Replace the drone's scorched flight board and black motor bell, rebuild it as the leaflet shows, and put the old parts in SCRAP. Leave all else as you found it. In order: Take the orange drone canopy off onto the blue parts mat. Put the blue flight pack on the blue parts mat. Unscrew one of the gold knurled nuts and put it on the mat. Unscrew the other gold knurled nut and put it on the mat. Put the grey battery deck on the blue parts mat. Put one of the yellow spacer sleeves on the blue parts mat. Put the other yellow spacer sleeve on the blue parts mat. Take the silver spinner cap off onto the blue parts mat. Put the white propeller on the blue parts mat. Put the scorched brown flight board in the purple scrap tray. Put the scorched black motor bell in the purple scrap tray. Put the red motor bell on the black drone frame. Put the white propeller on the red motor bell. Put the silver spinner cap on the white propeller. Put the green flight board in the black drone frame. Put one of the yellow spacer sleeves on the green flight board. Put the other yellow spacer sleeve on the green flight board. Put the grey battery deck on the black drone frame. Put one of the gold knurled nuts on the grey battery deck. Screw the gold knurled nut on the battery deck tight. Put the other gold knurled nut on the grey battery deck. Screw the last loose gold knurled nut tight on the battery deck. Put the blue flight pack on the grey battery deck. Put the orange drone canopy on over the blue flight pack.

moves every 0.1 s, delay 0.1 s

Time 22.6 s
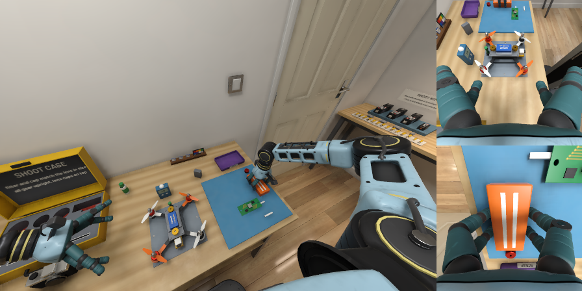C541 R553657357500600500409500459050t519468630i519534631m481534631r481467631e599562311 L423616286572562532541500409112t519592615i519408615m481442632r481558631e381562195

L500500499
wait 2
Rt500508499i500486498m500486498r500513498 L500499499t500471515i500538516m500511500r500488500
R500501499500501500500t500501500i500501500m500501500r500501500 L500498500t500462516
Rt500498500i500502500m500502500r500498500 Lm500510500r500488500
R500500499500500500500t500496500i500504500m500504500r500496500 Lt500482503i500517503m500510500r500489500
R500493499t500489500i500510500m500510500r500489500 L501499499t500487500i500513500m500510499r500488500
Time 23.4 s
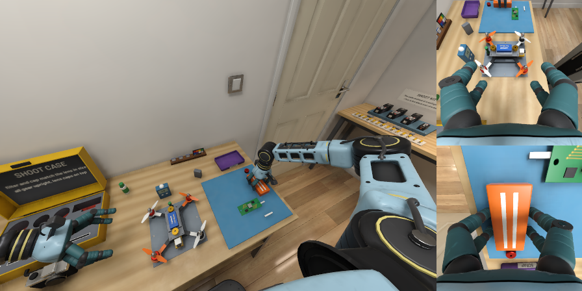C541 R553657357500600500409500459054t519466631i519536631m481536631r481466631e599562311 L423616287572562532541500409098t519556631i519443631m481452632r481546631e381561195

R498484498t500488500i500511500m500511500r500488500 Lt500488500i500512500m500510500r500488500
R490475493t500492500i500507500m500507500r500492500 Lt500488500i500511500m500511500r500488500
R478472487 Lt500488500i500512500m500512500r500488500
R464476480 Lt500488500i500512500m500512500r500488500
R453482475 Lt500488500i500511500m500512500r500495500
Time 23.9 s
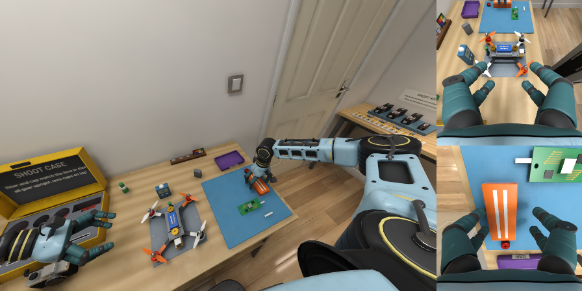C541 R549649355500600501409500459074t519454631i519545631m481545631r481455631e600560309 L423616286572562532541500409063t519539631i519459631m481468631r481529631e380561195

R446487472 Lt500488500i500512500m500506500r500494500
R444490471e474500520 Lt500488500i500512500m500506500r500496500
R443491469 Lt500495500i500512500
R444491469 Lt500495500i500506500
R443491469 Lt500499500
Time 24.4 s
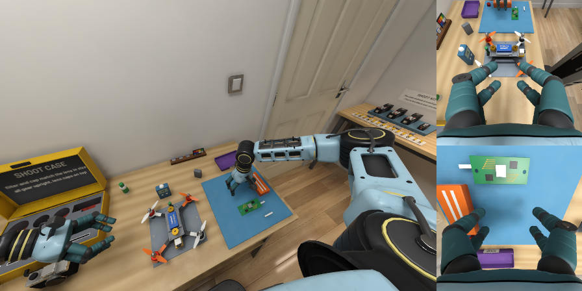C542 R525644343500600501409501459074t519454631i519545631m481545631r481455631e592560316 L423616286572562532541500409032t519523631i519475631m481478631r481522631e381561195

R443492469 Lt500494499i500506498m500508498r500492498
R443492470 Lt500499500i500503500m500501500r500499500
R444491470e451501517 Li500502500r500501500
R444491470e450501514
R444491470e447501511 Lm500498500r500502500
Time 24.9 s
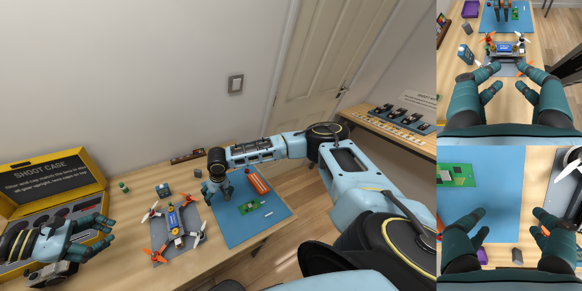C542 R500640329500600501409501459074t519454631i519545631m481545631r481455631e574562324 L423616286572562532541500409025t519520631i519479631m481480631r481520631e381561194

R444491469
R444491470
R445491470
R446492470
R452495473
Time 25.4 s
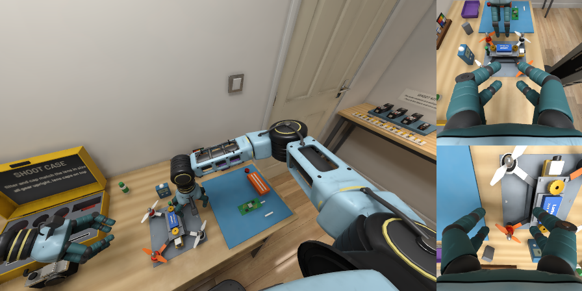C542 R475636317501600500409501459074t519454631i519545631m481545631r481455631e550562327 L423615286572562532541500409025t519521631i519479631m481479631r481521631e381561194

R459498477
R471503484
R482507490e480503493
R492506495
hold
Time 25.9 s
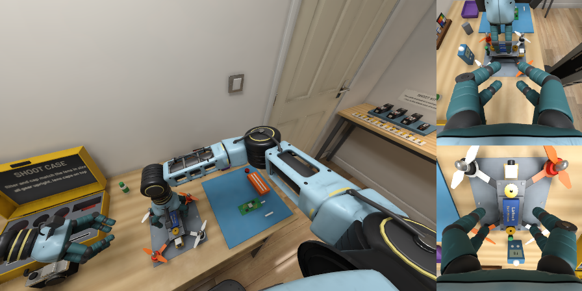C541 R460637309501600500409501459074t519454631i519545631m481545631r481455631e533565324 L423615286572562532541500409025t519521631i519479631m481479631r481521631e381561195

R501501499
hold
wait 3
R502499499
R503499499 L502499500
hold
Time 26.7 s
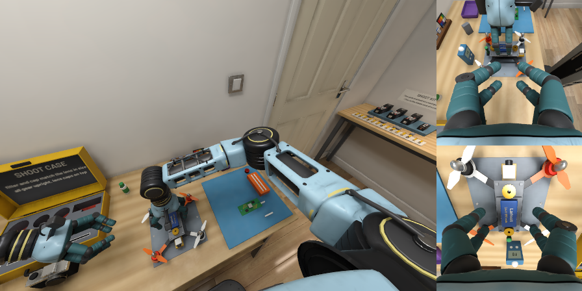C541 R459638308500600500409500459074t519454631i519545631m481545631r481455631e532565323 L423616286572562532541500409025t519521631i519479631m481479631r481521631e381561195

hold
hold
R501502500t500507501i500494500m500494500r500506500
R501504500499501500500t500513500i500488500m500488500r500512500
R501507499i500488500r500512500
R502508499t500506500i500493500m500493500r500507500
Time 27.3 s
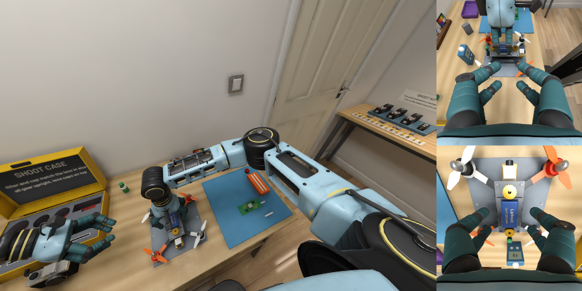C541 R460639308500600500409500459059t519463631i519538631m481538631r481462631e533566323 L423616286572561532541500409025t519521631i519479631m481479631r481521631e381561195

R502509499t500512498i500480496m500480496r500520496
R502509500t500504500i500496500m500496500r500504500
R501508500t500516497i500477494m500477494r500523494
R501507500t500497501i500505501m500505501r500495501
R501505499t500496501
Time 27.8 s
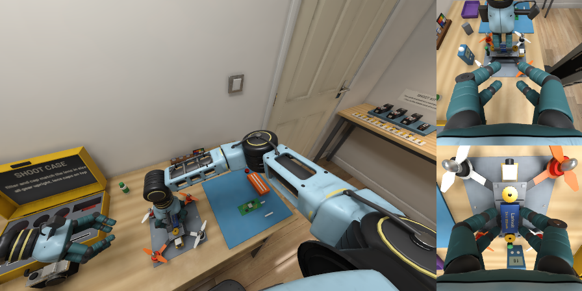C541 R460643308500600500409500460027t519477630i519520629m481521629r481480629e532568323 L423616286572562532541500409025t519521631i519479631m481479631r481521631e381561195

R501504499i500512503m500512503r500488503
R501503500m500507501r500493501
Ri500502500m500502500r500498500
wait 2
Rt500506500i500494500m500494500r500506500
Rt500512500i500488500m500488500r500512500
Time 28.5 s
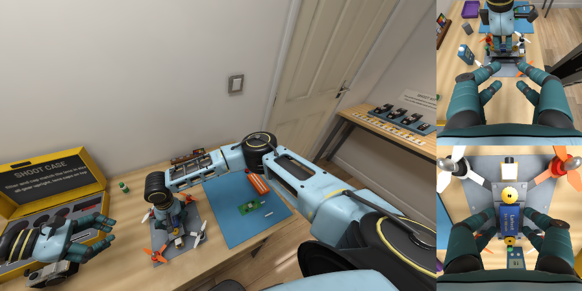C541 R460644308500600500409500460044t519470631i519530631m481530631r481470631e532569322 L423616286572561532541500409025t519521631i519479631m481479631r481521631e381561195

hold
Rt500503499i500495499m500495499r500505499
Rt500505498i500491497m500492497r500508497
Rt500508497i500487496m500488496r500512496
R501499499
R501497499t500507498r500511497
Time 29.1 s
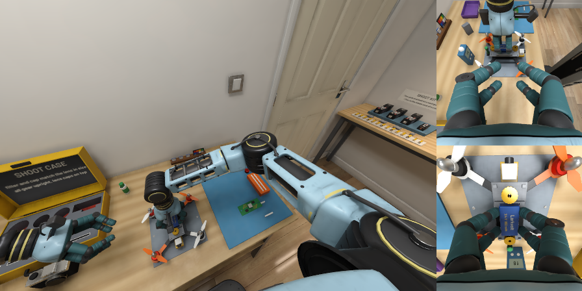C541 R460645308500600500409500460027t519479631i519522631m481522631r481478631e532569322 L423616286572561532541500409025t519521631i519479631m481479631r481521631e381561195

R502495499
R502493500
R501493500
R501495500
hold
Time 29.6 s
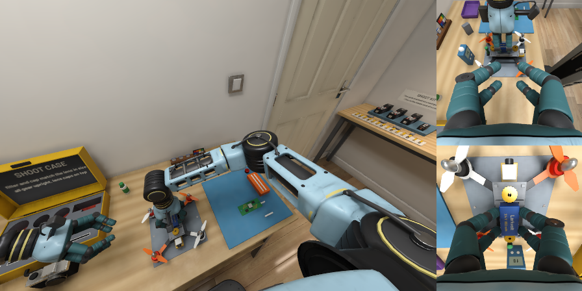C541 R460642308500600500409500460027t519479631i519522631m481522631r481479631e533568323 L423616286572561532541500409025t519521631i519479631m481479631r481521631e381561195

hold
hold
R501492499
R502485499
R507478500
R514478501
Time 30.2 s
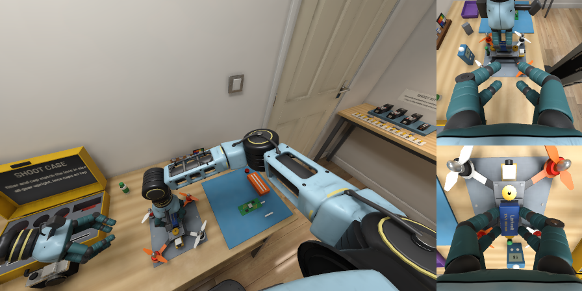C541 R460639308500600500408500460027t519479631i519522631m481522631r481479631e533567323 L423616286572561532541500409025t519521631i519479631m481479631r481521631e381561195

R527485503
R540495505e534493509
R552506506e546495509
R558513507
R561517507
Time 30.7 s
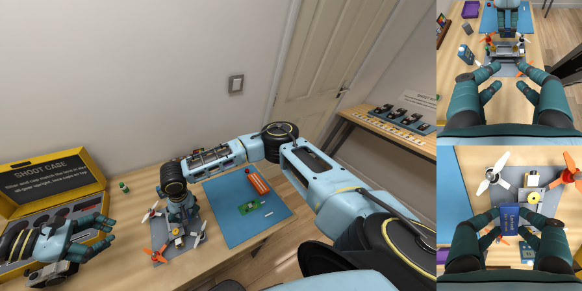C541 R474636310499600500409499460027t519479631i519522631m481522631r481479631e545563326 L423616286572561532541500409025t519521631i519479631m481479631r481521631e381561195

R562518507
R563519506
R562520506
R555522505
R545525504e535503488
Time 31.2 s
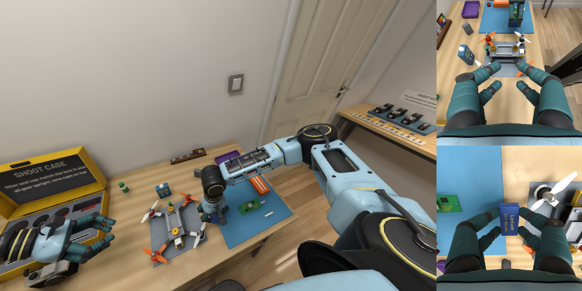C542 R501644313499600500409499460027t519479631i519522631m481522631r481479631e570564325 L423615286572561532541500409025t519521631i519479631m481479631r481521631e381561194

R530527503e519504492
R516526501
R506521500
R502515500
R501508499
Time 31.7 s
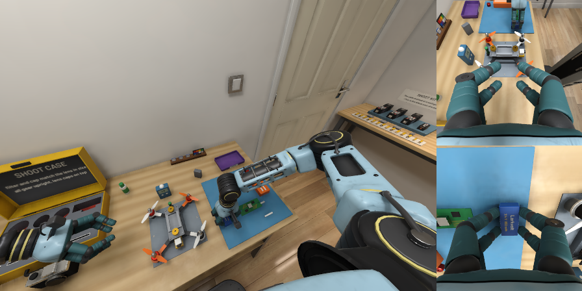C542 R511655315500600499409500460027t519479631i519522631m481522631r481479631e579567322 L423616286572562532541500409025t519521631i519479631m481479631r481521631e381561195

hold
R501501499
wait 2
R501501499500501500500t500503499i500494498m500494498r500505498
Rt500501500i500501500m500501500r500501500
Rt500498500i500502500m500502500r500498500
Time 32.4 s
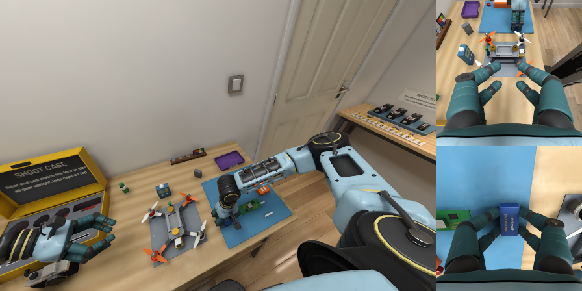C541 R511657315500600500408500460027t519478631i519522631m481522631r481478631e579568322 L423616287572562532541500409025t519521631i519479631m481479631r481521631e381562195

R501499499t500496500i500504500m500504500r500496500
R501492499t500493500i500507500m500507500r500493500
R499483499t500493500r500493500
R490475497501505500500t500496500i500504500m500504500
R478470494501510500500
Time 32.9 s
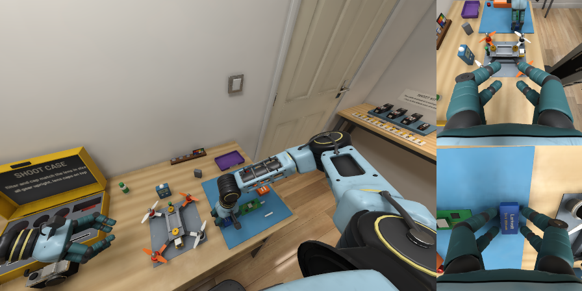C542 R511654314500600500408500460040t519472631i519528631m481529631r481472631e580567322 L423616286572562532541500409025t519521631i519479631m481479631r481521631e381561195

R463471489501518500500
R452475486502523501500e455498513
R444479484503527501500
R442481483503529501500
R442482482502529500500
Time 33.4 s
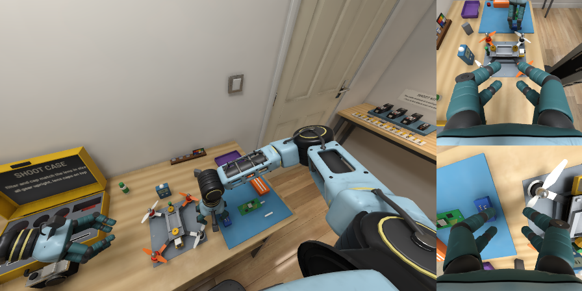C542 R495643311500600502401500486043t519470631i519530631m481530631r481470631e566565326 L423616287572562532541500409025t519521631i519479631m481479631r481521631e381561195

R444483482502528500500
R449487484502524500500
R456492487502518501500
R470500491502512501500
R483506495501507501500
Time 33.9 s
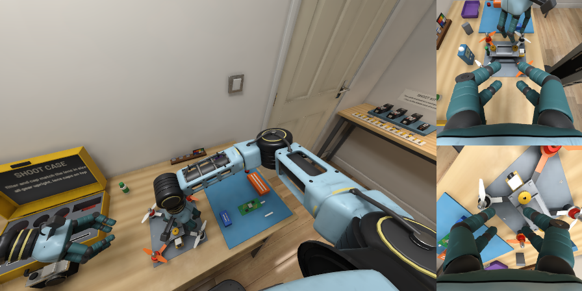C541 R471636304503600505403501525043t519470631i519530631m481530631r481470631e541568325 L423616286572562532541500409025t519521631i519479631m481479631r481521631e381561195

R493507498
hold
hold
hold
R501506499501500501500t500505500i500495500m500496500r500504500
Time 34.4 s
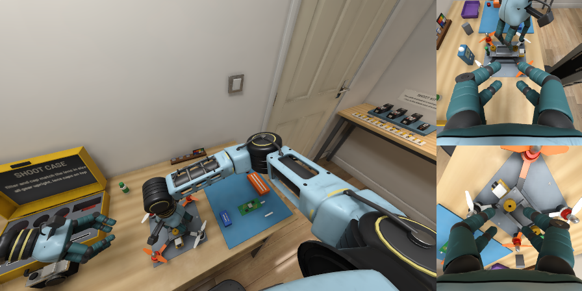C541 R466638302503600506405501531043t519470631i519530631m481530631r481470631e535570323 L423616286572562532541500409025t519521631i519479631m481479631r481521631e381561195

R500513499e499503499
R501517499m500496500r500504500e498505498
R501515500t500500501i500499500m500499500r500500501e498505498
R501510500t500503499i500494499m500494499r500506499
Rt500501500i500499500m500498500r500503500
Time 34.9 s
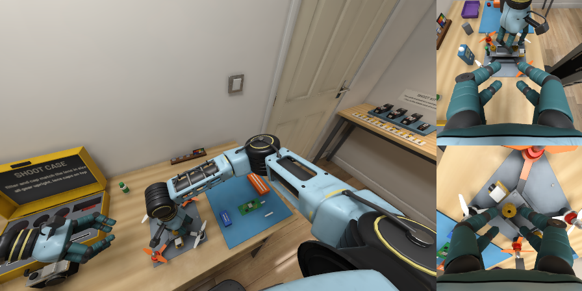C541 R465644302502600507405500531035t519475631i519525631m481526631r481473631e535571323 L423616286572562532541500409025t519521631i519479631m481479631r481521631e381561195

Rt500504499i500495499m500496499r500505499
Rt500506499i500491498m500492498r500508498
Rt500499501i500501501m500500501r500499501
Rt500503501i500498501m500498501r500503501
Rt500503501i500503502m500499502
Rt500505500i500502501m500497501r500504501
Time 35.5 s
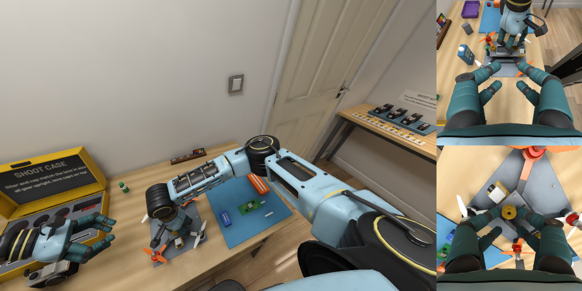C541 R465644302502600507405500531025t519478631i519520630m481521630r481479631e535572322 L423616286572562532541500409025t519521631i519479631m481479631r481521631e381561195

Rt500505500m500496500r500505500
Rt500501500m500495500r500505500
R501500500m500495500r500505500
Rt500499499m500495500r500505500
Rm500495500r500505500
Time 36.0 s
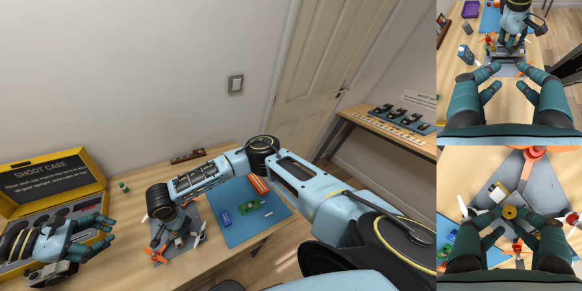C541 R465644302502600507405499531022t519482632i519520631m481516631r481485631e535572323 L423616287572562532541500409025t519521631i519479631m481479631r481521631e381561195

Rm500495500r500505500
Rm500495500r500505500
Rm500495500r500505500
Rt500499500m500495500r500505500
Rt500500501i500500501m500499499r500501499
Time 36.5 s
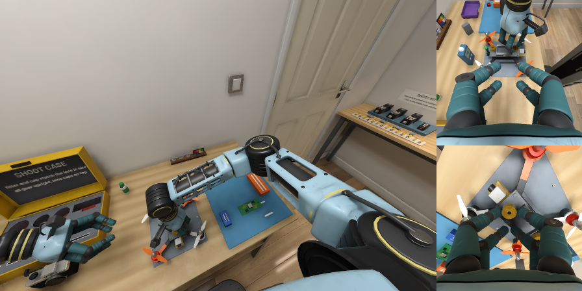C541 R465644303502600507405499531023t519481631i519520631m481509631r481492631e535572323 L423616287572562532541500409025t519521631i519479631m481479631r481521631e381561195

Rt500518493i500473489m500475485r500525485
Rt500534480i500454466m500457460r500543460
Rt500541467i500448445m500452439r500547438
R501500500500499500500t500540469i500449446m500453440r500546440
R500499500500492500500t500539470r500546440
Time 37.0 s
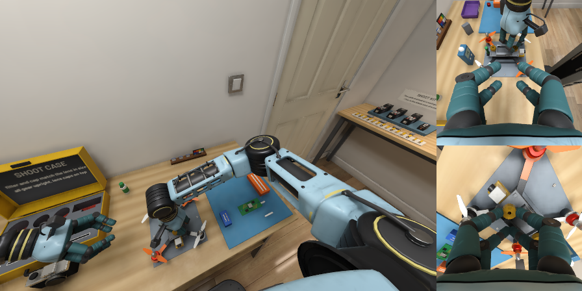C541 R465644302502600507405499531015t519485629i519516630m481505630r481496630e535572322 L423616286572562532541500409025t519521631i519479631m481479631r481521631e381561195

R498499500500483500500
R497499500500477500500
R497499500500475500500
R497499500500475500500
R497499499500475500500
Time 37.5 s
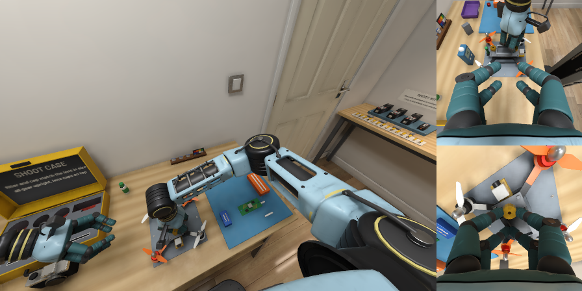C541 R464645303500600507400499504015t519485629i519516630m481505630r481496630e535571323 L423616286572562532541500409025t519521631i519479631m481479631r481521631e381561195

R497499499501475500500
R497499498501474500500e495493500
R496499498500472500500
R496499497500469500500
R496499497500467500500
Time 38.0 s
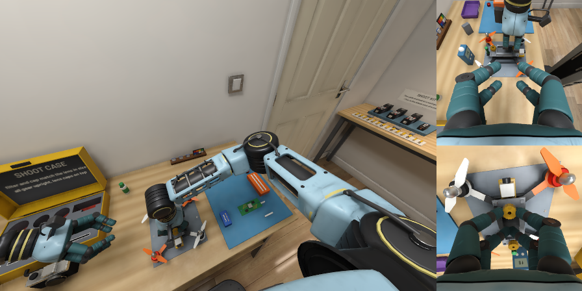C542 R462645302497600507407500464015t519485629i519516630m481505630r481496630e533569323 L423616286572562532541500409025t519521631i519479631m481479631r481521631e381561195

R496499496501466500500
R496499496501466500500
R497499495500465500500
R497499495500466500500
R498499495500468500500e496494500
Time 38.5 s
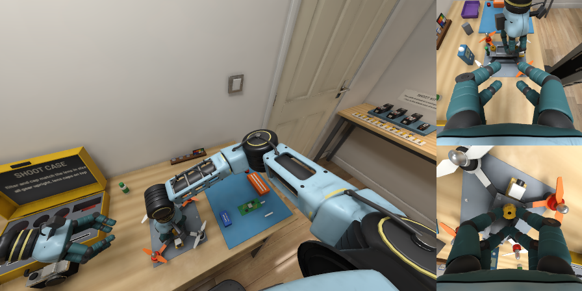C542 R460645301494600505437500422015t519485629i519516630m481505630r481496630e533567323 L423616286572562532541500409025t519521631i519479631m481479631r481521631e381561195

R499499496500478500500
Rt499538471i500449445
R500499498500497500500
hold
hold
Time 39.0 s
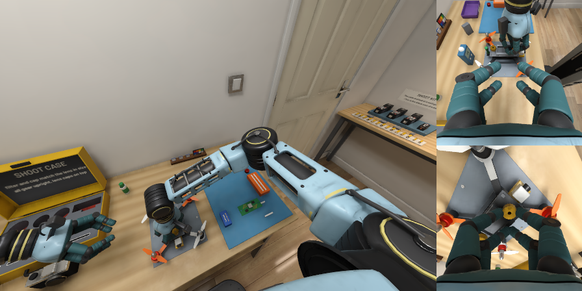C542 R460645300493600503459499409015t518485629i519516630m481505630r481496630e532566323 L423616286572562532541500409025t519521631i519479631m481479631r481521631e381561194

Rt501522488i500465478m500468475r500532475
Rt501500500i500501500m500501500r500501500
Rt500498500i500502500m500502500r500498500
Rt500497500i500504500m500504500r500496500
R501497500i500503500
R502493500
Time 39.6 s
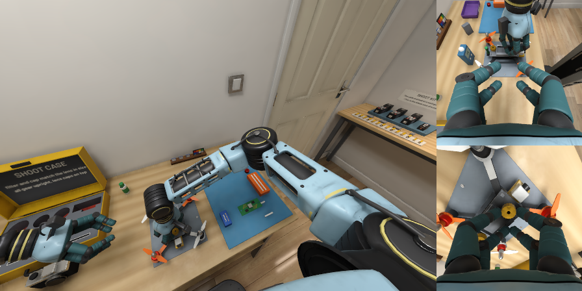C541 R460644300493600503459500409022t518481630i519519630m481508630r481493630e532566323 L423616286572562532541500409025t519521631i519479631m481479631r481521631e381561195

R502490500i500499500
R502488499i500498500
Rt500501500i500499500m500509500r500490500
Rt500501501m500510501r500489501
Ri500501501
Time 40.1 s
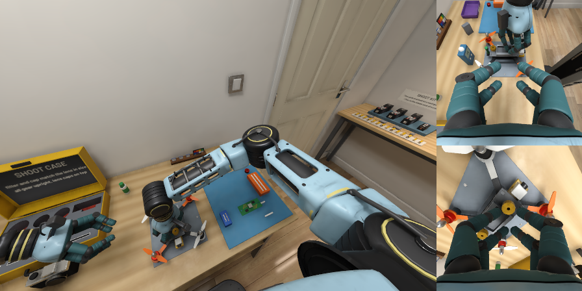C541 R460641300493600503458500409023t518480630i519519630m481511630r481490630e533564323 L423616286572561532541500409025t519521631i519479631m481479631r481521631e381561195

R501499500t500500501
Rt500499501
R502499500500503500500t500504500i500495500m500496500r500504500
R504499503501523500500t500504500
R507500506501547500500t500505500i500495500m500495500r500505500
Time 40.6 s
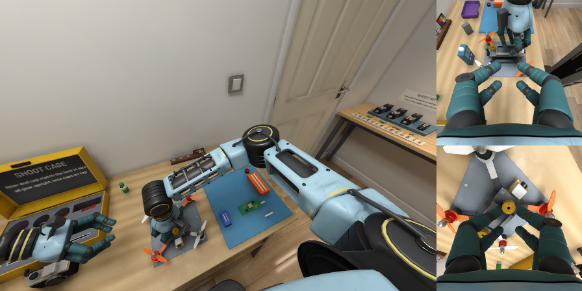C541 R460641300493600503456500410020t518482631i519518631m481517631r481483631e533564323 L423616286572561532541500409025t519521631i519479631m481479631r481521631e381561195

R509500506500563500500t500504500i500495500m500495500r500505500e503506500
R510500505500569500500t500504500i500495500m500496500r500504500e501507499
R511499503500570500500t500503499i500494498m500494498r500506498e502508499
R511499502500571500500t500515493i500477488m500477488r500523488e503509499
R511499499501571500500t500505498i500492497m500492497r500508497e504510499
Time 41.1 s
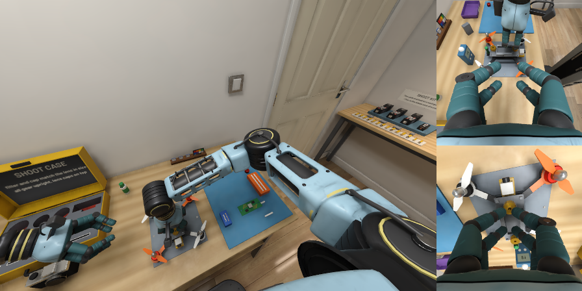C541 R463640303499600508401500484006t518488630i519510630m481510630r481490630e534566323 L423616286572562532541500409025t519521631i519479631m481479631r481521631e381561195

R511500497500571500500t500512494i500481490m500481490r500519490e502511498
R510500495500571500500t500496502i500505503m500504502r500496502
R510500493500571500500t500497502i500503502m500501501r500499501
R508500492501571500500i500503501
R506500490501571500500t501500500i500499500m500499500r500501500e503513497
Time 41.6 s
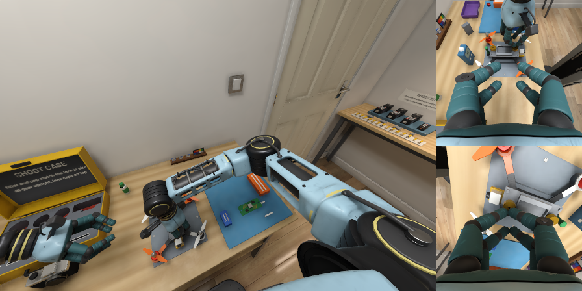C541 R468640301507600505439500580000t518490630i519507629m481508630r481493630e535572322 L423616286572562532541500409025t519521631i519479631m481479631r481521631e381561195

R504500489500571500500t500499501i500504502m500503502r500496502e502513496
R501499489500570500500t500500501r500497502e502513496
R499500489500570500500r500497501e503515495
R498500490500568500500e503515495
R497500492500558500500m500501500e502512495
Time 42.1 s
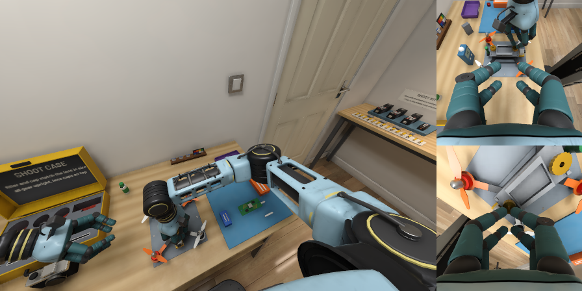C541 R468640296508600497541500591004t518489631i519510631m481510631r481490631e536578321 L423616286572562532541500409025t519521631i519479631m481479631r481521631e381561195

R497500495500545500500
R497500496500536500500
R495499496500531501500e503534482
R497502497500525501500e505551470
R501507499500516500500
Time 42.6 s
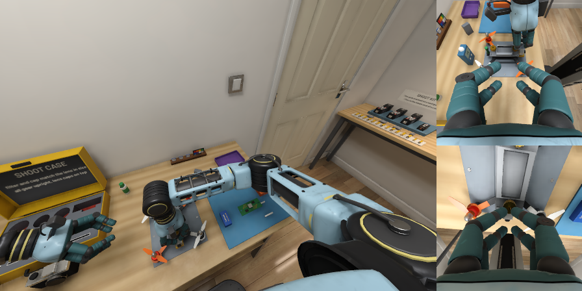C541 R466641294504600492588500548005t518490631i519510631m481511631r481489631e538585318 L423616286572561532541500409025t519521631i519479631m481479631r481521631e381561195

R505509501501494500500
R507506503501465500500
R508506506501443499500
R508505508500431499500
R506505510500428499500t500501499
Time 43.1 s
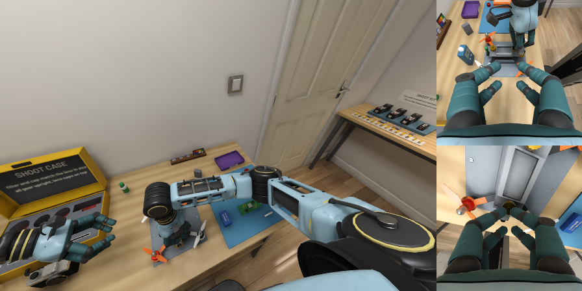C541 R467642296506600496566499575005t518489632i519509630m481511631r481489631e538593314 L423616287572562532541501409025t519521631i519479631m481479631r481521631e381562195

R504505511499427499500i500502502
R502505511499427499500
R499505510500427499500t500502499i500503502e496480510
R497505509500427499500
R495505508500427498500i500504503
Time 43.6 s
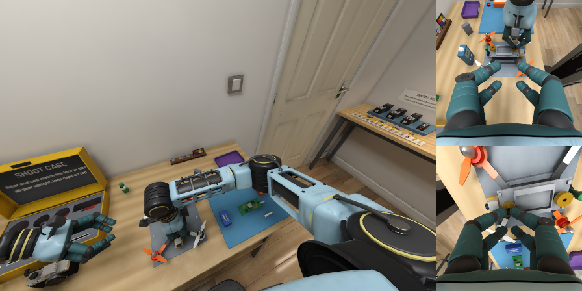C541 R468642300507600504465499594005t518488631i519509630m481511631r481489631e537585318 L423616287572562532541500409025t519521631i519479631m481479631r481521631e381562195

R494504507500427498500t501503500
R492504505501427498500t501504499i500499500m500494498r500505498
R492505502501427499500t500507497i500492497m500488495r500511495
R491505500501426499500t500510496i500489495m500485494r500514494
R491505498501426499500t500508497i500491497m500491496r500509497
